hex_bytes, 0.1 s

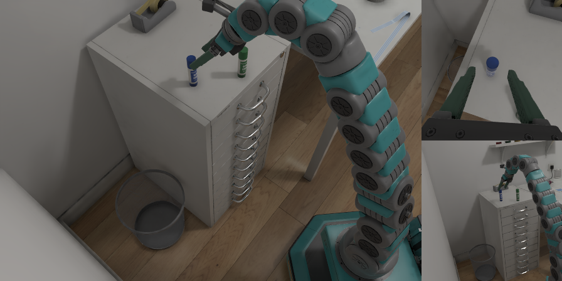R -37 650 665, -55 79 27, 44 0 90, 56. Camera 1546, -2 84 54, 100 2 0

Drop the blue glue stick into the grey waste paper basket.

7D47FC8C5800800800576
